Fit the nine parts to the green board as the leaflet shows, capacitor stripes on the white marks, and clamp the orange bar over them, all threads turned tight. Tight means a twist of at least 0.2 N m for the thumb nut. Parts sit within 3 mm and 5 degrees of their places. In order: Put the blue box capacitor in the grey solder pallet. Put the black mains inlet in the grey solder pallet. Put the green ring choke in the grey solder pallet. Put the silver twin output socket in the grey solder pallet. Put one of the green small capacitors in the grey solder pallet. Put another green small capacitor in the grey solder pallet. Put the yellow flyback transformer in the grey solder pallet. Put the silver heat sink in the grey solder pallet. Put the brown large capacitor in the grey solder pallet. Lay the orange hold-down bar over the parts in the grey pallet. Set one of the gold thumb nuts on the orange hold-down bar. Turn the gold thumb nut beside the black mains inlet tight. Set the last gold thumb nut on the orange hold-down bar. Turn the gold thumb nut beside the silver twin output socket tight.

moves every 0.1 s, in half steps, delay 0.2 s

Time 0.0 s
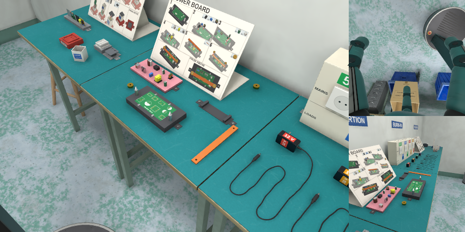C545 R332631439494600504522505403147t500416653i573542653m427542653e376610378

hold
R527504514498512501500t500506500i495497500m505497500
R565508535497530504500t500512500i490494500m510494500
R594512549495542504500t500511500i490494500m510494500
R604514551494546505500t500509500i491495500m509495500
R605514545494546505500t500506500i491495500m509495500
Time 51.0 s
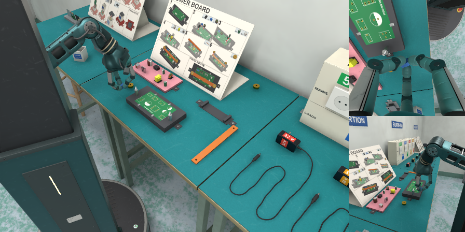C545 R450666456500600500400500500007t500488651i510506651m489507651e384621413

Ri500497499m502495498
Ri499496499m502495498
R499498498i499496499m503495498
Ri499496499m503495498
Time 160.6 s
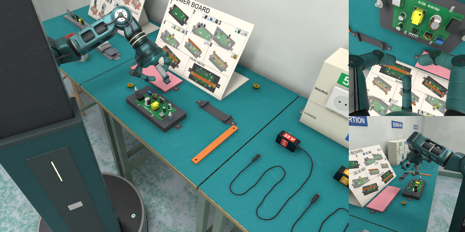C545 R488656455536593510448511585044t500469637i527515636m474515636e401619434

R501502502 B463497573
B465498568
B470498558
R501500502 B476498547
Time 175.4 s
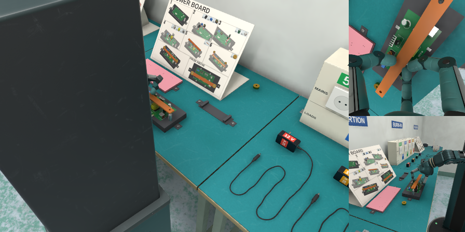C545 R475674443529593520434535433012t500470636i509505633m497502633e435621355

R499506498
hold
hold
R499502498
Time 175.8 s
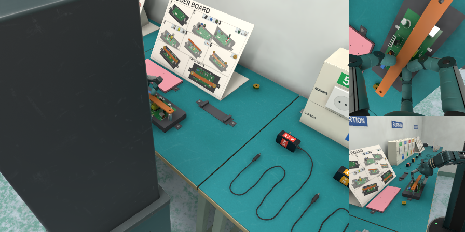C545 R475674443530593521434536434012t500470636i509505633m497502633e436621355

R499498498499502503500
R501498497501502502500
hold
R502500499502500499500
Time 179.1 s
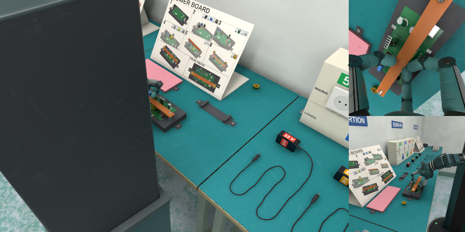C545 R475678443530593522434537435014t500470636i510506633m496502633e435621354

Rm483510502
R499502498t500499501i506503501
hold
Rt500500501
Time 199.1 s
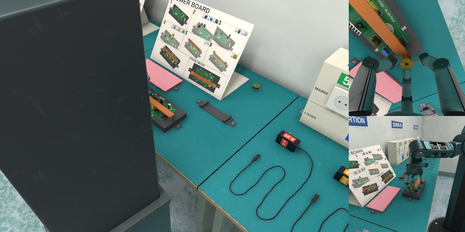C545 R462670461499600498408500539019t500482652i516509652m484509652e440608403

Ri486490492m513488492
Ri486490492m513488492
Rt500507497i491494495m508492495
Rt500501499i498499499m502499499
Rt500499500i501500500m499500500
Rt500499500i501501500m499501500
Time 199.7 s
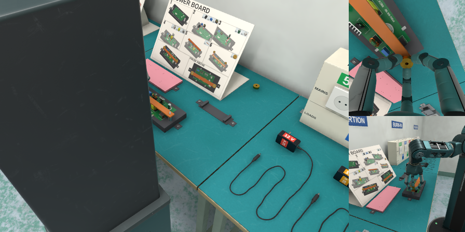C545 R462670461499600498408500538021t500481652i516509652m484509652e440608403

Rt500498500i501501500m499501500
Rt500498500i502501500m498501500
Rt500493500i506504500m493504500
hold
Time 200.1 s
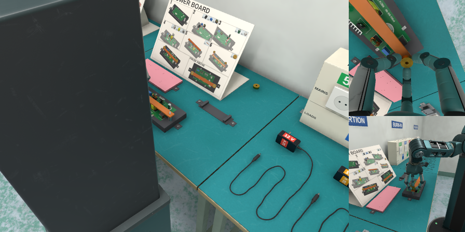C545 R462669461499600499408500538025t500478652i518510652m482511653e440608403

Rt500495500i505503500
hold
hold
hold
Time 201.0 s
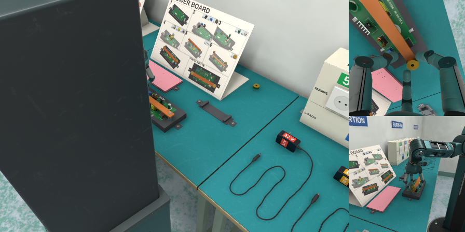C545 R467670460500600499404500527040t500471652i524514652m475514653e442610400

R453500531503470501500
R447502510502470499500i493496498
R454502482502470499500i493496498
R475500456500470500500i498499500
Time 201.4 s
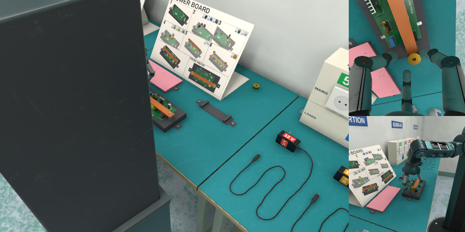C545 R462670466500600500400500505043t500471652i528516653m475514653e438610400

R499498445501468502500
R522502443498470501500t500506499
R537502461498472501500t500509499
R545500492500482500500t500505499
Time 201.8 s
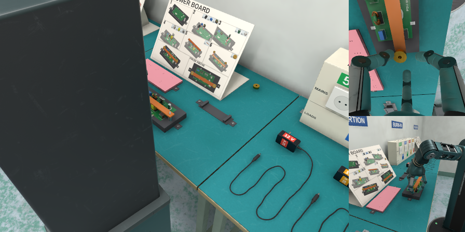C545 R458670458500600500402500481044t500465653i525514653m475514653e438616387

R542502520t500501500
R534500539t500499500
R525500548m508496498
R502500546m509495497
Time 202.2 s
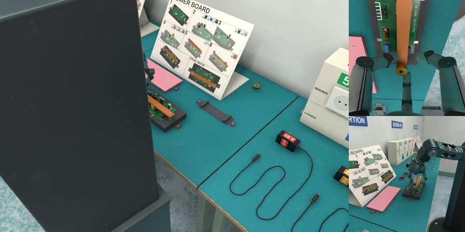C545 R465670457500600500405500470045t500473652i525514653m468519654e440615388

R478500537m504498499
R456498519m501500500
R443498507m499501501
R447500492i493496498
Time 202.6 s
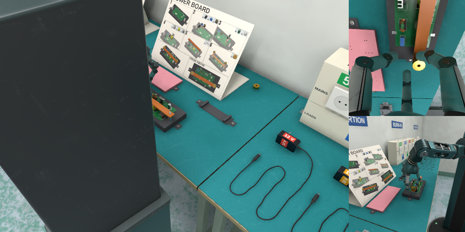C545 R466670465500600499404500471043t500471652i529517654m476514652e440612395

R465502472i493496497
R488502457i498499499
R510500451
R529504449i501501501
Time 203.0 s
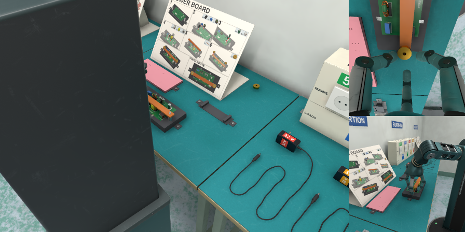C545 R456670463501600501404501471042t500468653i524514652m475514653e437615390

R538502462t500509498
R541498494
R540500519t500501500
R534502539t500499500m502499499
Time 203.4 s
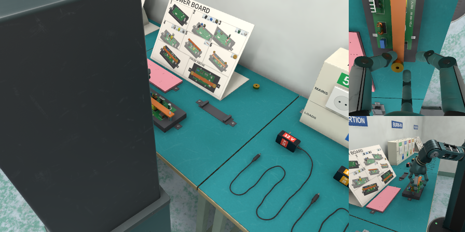C545 R463670455500600500404500471040t500472652i525514653m475515653e439617385

R526502550m507496498
R504500547m509495497
R478498537m504498499
R456498519m501500500
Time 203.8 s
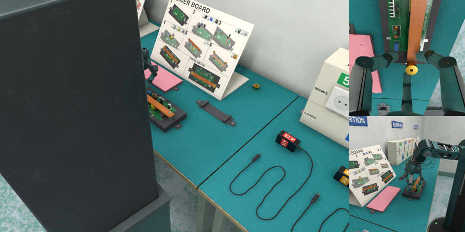C545 R468670463500600500404500471041t500471652i525514653m474515653e441613393

R443498505
R448500489i493496498
R465502472i493496497
R489502459i498499499
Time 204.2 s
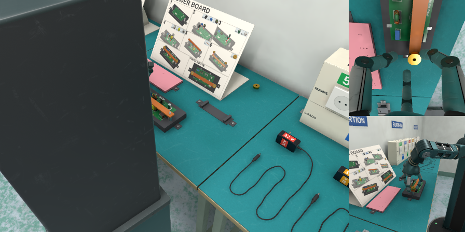C545 R460670465500600500404501471042t500471652i528516653m476514652e438613394

R510500451
R527502450t500506499
R536502463t500509498
R541498494
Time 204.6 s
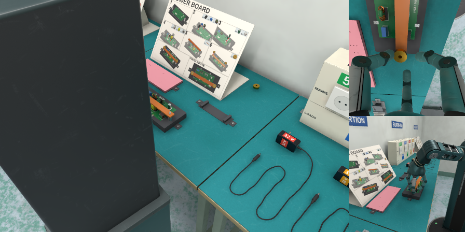C545 R459670458501600500404501471043t500466654i524514652m476514652e438616385

R542500518t500501500
R535500541t500499500
R527502552
R503502545t500499500m509495497
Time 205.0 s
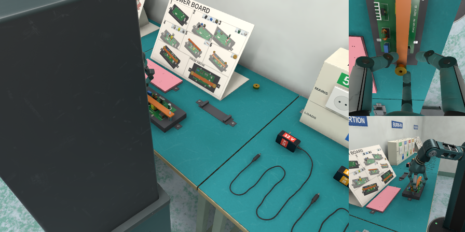C545 R465670457500600500404500470045t500473652i524514652m468519654e440615388

R477498535m503498499
R456498519
R445498510i498499500m499501501
R460500508i493496498
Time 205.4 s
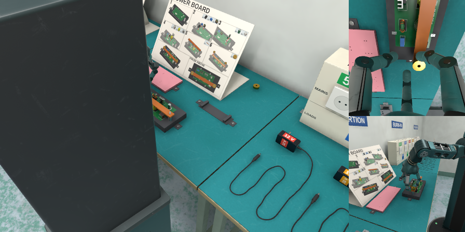C545 R466670465500600499404500471043t500472652i529517653m476514652e440612395

Ri493496498
R501502502i498499499
hold
Ri500500501
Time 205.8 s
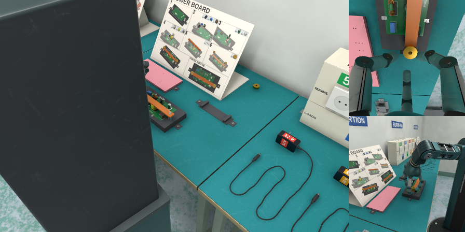C545 R459670466501600500404501471040t500472652i525514652m475514653e438612395

hold
R493500490
R484500475
R484500461
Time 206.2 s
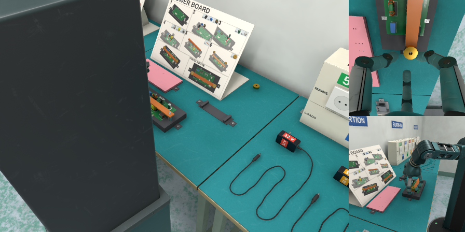C545 R459670466500600500404500471040t500472652i525514653m475514653e438613394

R498500454
R516502450
R531502457t500508498
R540500481t500508498
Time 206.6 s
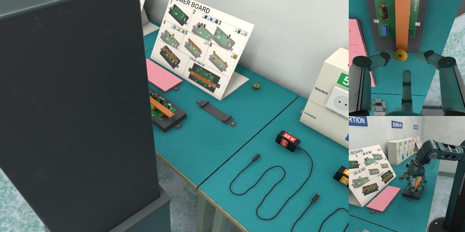C545 R458670459501600501404501471045t500464654i525514653m475514653e438616386

R545500507t500502500
R539502530
R531500547t500498501
R512500549t500499500m510494497
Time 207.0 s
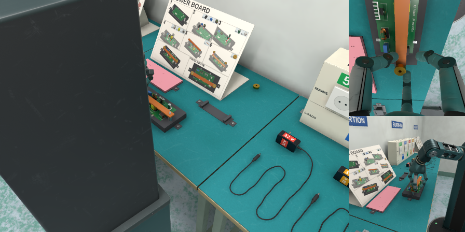C545 R465670456500600500404500471045t500473652i525514653m468519654e440616387

R487500544
R464498528m502499500
R451498512
R444500498i495497498m499501501
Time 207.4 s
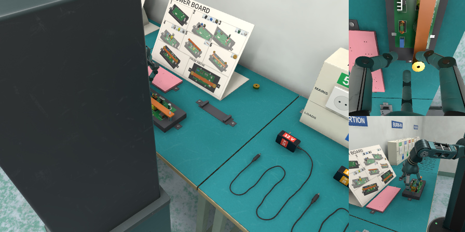C545 R467671465501600499404500471042t500471652i527516654m476514652e440612395

R456500481i492495497
R477502465i496498498
R500500453i499500500
R520502449
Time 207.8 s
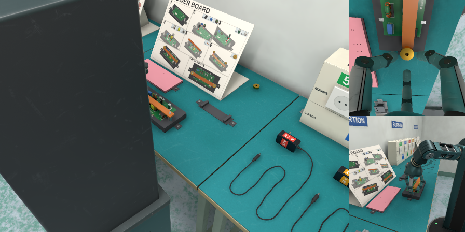C545 R457670463501600500404501471041t500470653i525514652m475514653e437614391

R533504453t500508498
R539500479t500508498
R543500506t500502500
R537500531t500499500
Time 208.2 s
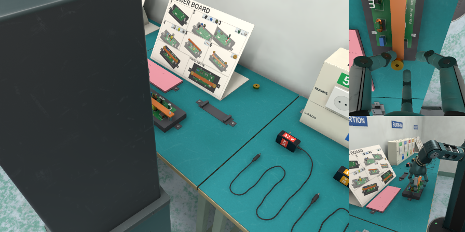C545 R462670455500600500404500471040t500471652i525514652m475514653e439617384

R531500547m505497498
R516500548t500499500m509495497
R489500543m507496498
R465498530m501499500
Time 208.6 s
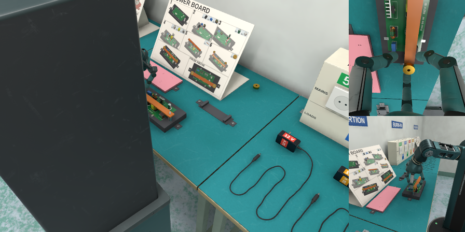C545 R467671461500600500404500471042t500471652i525514652m473516653e441614392

R451498512
R444498498
R456500481i492495498m499501500
R477502465i496498499
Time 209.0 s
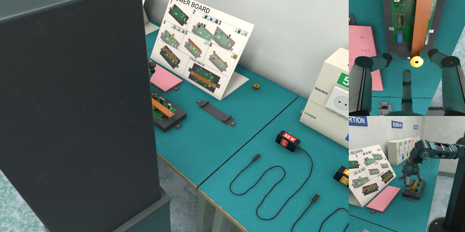C545 R461670465500600500404500471044t500471652i530517654m476514652e438613394

R498500454i499500500
R520502449
R533504453t500508498
R538500478t500508498
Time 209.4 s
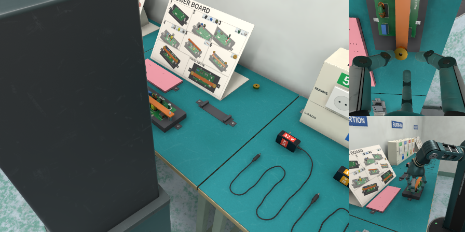C545 R458670460501600501404501471045t500464654i524514652m475514652e438616386

R543500506t500502500
R537502531
R532500549t500499500
R516500548t500499500m509495498
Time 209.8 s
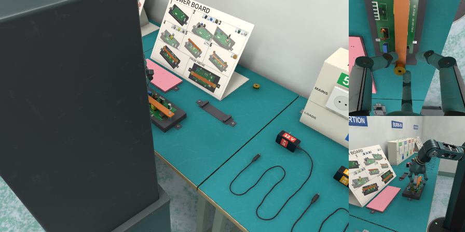C545 R464670456500600500404500471045t500472652i524514653m468518654e440616387

R489498543
R464498528m502499500
R451498512
R444498498m499501500
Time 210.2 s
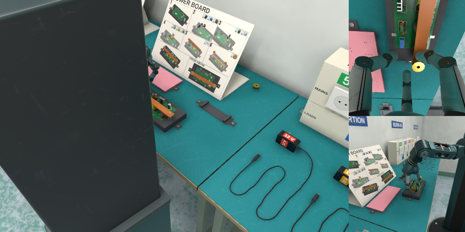C545 R467671465500600499404500471042t500471652i527516653m476514652e440612395

R456500481i492495497
R478502464i496498499
R500502453i499500500
R520502449
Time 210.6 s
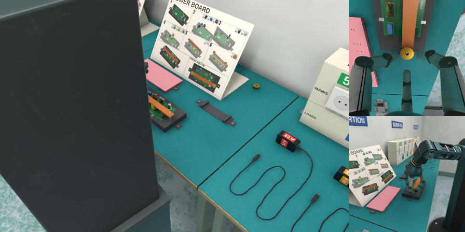C545 R457670463501600500404501471041t500470653i525514652m475514652e437614390

R531502454t500508498
R527500474t500508498
R516500492t500502500
Rt500499500
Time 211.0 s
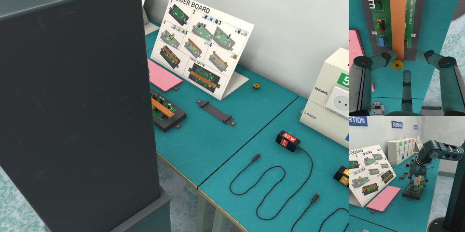C545 R461670455500600500404500471040t500471652i525514653m475514652e438617384

hold
Rt500499500
hold
hold
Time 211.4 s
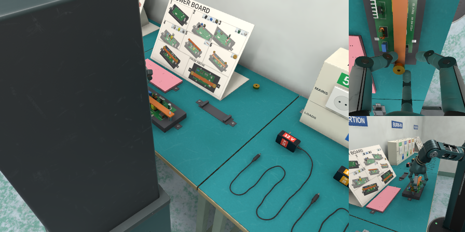C545 R463671455500600500404500471041t500471652i525514653m475515652e439617384

R501500497
R502500499
hold
hold
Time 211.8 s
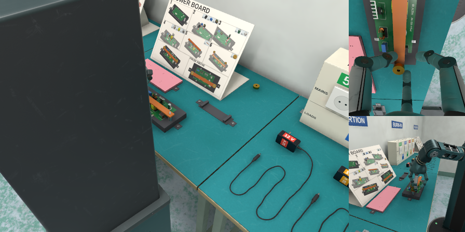C545 R463670454500600500404500471041t500471652i525514653m474515652e439617384

hold
R518500509
R534500521m501499500
R533498537m503498500
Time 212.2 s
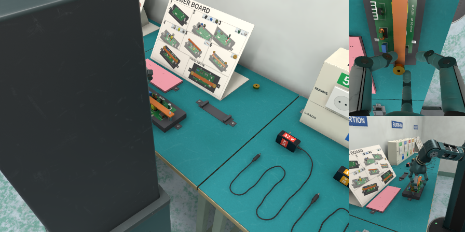C545 R463670454500600500404500471041t500471652i525514653m474515652e439617384

R524500546m509495499
R502502546m511494498
R479500539m505497499
R457498520m501500499
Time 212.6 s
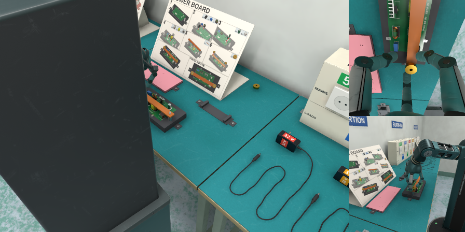C545 R468670462500600500404500471041t500471652i525514653m474515653e441613393

R444498504m499501500
R448498487i493496498m498501500
R464500471i493496498
R489502459i498499499
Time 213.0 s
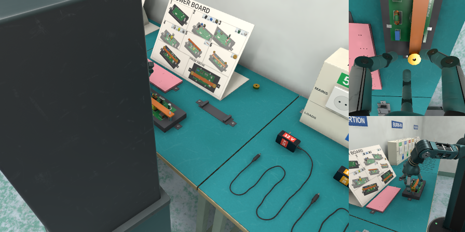C545 R460670465500600500404501471042t500471652i528516653m476514652e438613393

R510502451
R527504450t500507498i501501500
R535502466t500509498
R541498494
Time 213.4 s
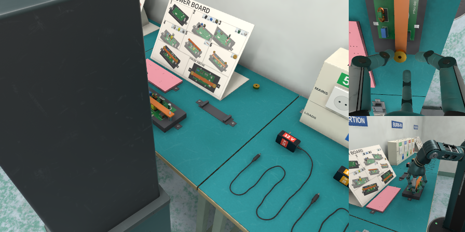C545 R459670458501600500404501471043t500466653i524514652m475514652e438617385

R542500518t500500501
R534500539
R527500552m508496498
R504500547m510494498
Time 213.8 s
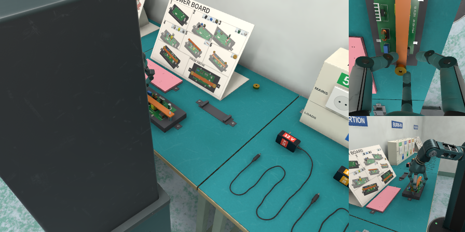C545 R465670457500600500404500470046t500472652i525514652m467519654e440615388

R480498534500494500500m504497499
R466496498500460500500m501500500
R466496470501424502500m499501500
R479498470502404499500
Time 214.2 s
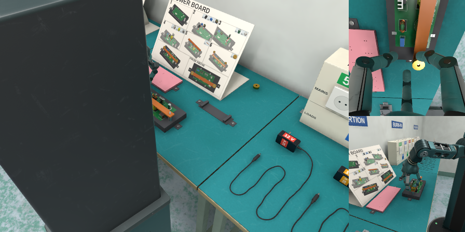C545 R466670465500600499406500467042t500471653i527516653m476514652e440614392

R496500486502406499500
R504504498500430500500
R505506502500458500500
R503504501501482502500
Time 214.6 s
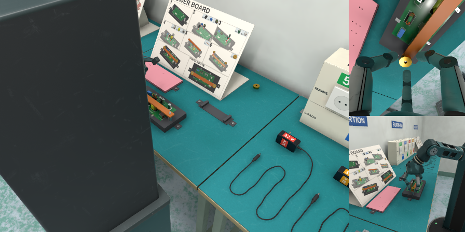C545 R462670460501600500445500417041t500471653i525515652m475514652e440618381

hold
R497500499
hold
Rt500504499i498499500m502499500
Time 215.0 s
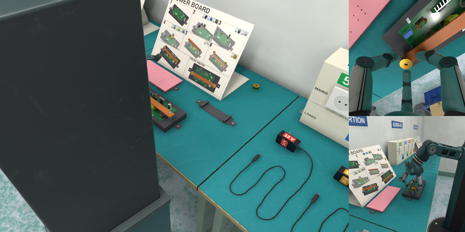C545 R462671460500600500456500410041t500471653i525515652m475514652e441618380

R501500502t500506499i496498500m504498500
R500500504
Rt500505500i496498500m504498500
R498500501t500504500i496498500m504498500
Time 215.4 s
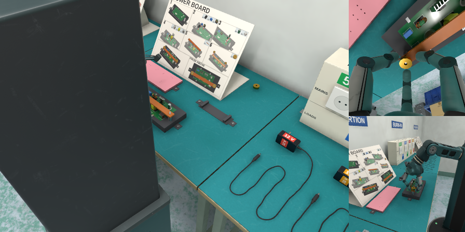C545 R462671460500600500456500410034t500476652i523513652m477513652e441618380

Rt500504500i496498500m504498500
Rt500504500i496498500m504498500
Rt500499500i496498500m504498500
Rt500499500i496498500m504498500
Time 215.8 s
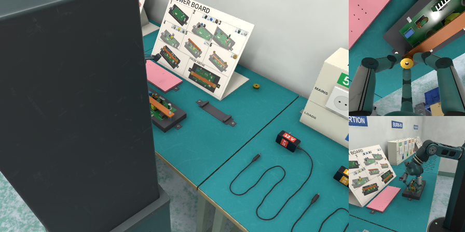C545 R462671461500600500456500410025t500480652i519511652m482511652e441618381

R500502500t500501500i499500500m501499500
Rt500514494i485491491m515491491
Rt500525487i472484480m529483479
Rt500528483i468481475m533481474
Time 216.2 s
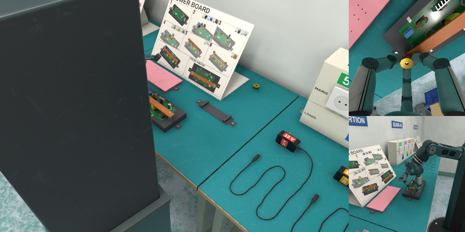C545 R462671461500600500456500410021t500481652i516509652m484509652e441618381

Rt500522488i474485482m527485481
Rt500524486i470483478m530483478
R500500500502522499500t500528482i466481472m534480472
R500500500500564500500t500530481i465480471m536480470
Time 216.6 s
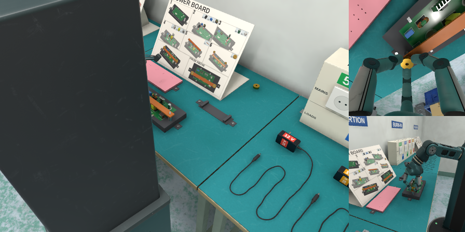C545 R462671461500600500456500410018t500483652i515509651m485509652e441618381

R500500500500596500500i465480471
R500500500499608498500t500528483i467481474m534481473
R500500500499610498500t500523487i472485481m528484480
R500500500500610500500t500522488i473485482m528485481
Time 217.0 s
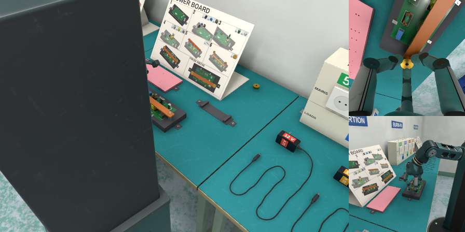C545 R462671461500600500414500450018t500483651i515509651m485509651e439616386

R500500500500608500500t500524486i471484479m530483478
R498500501500610500500t500527483i467482475m533482474
R500500500499588498500t500530481i464480470m536480470
R500500500497544499500m536480470
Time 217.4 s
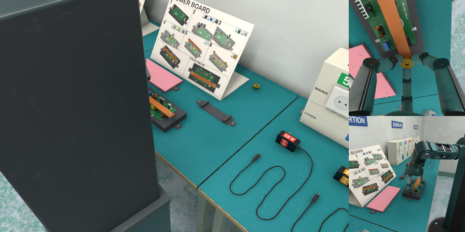C545 R462671461500600501403500526018t500483651i516509651m485509651e439610399

Ri464480471m536480471
Ri464480471m536480471
hold
R500500500500518500500
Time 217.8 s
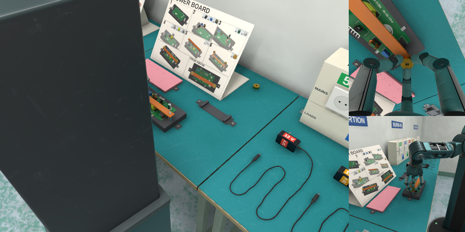C545 R462671461501600499410501543018t500483651i515509651m485509651e440608403

R498500501500544500500
R500500500500548500500i464481471m536481471
R500498500500530500500i464481471m536481471
Ri464481471m536481471
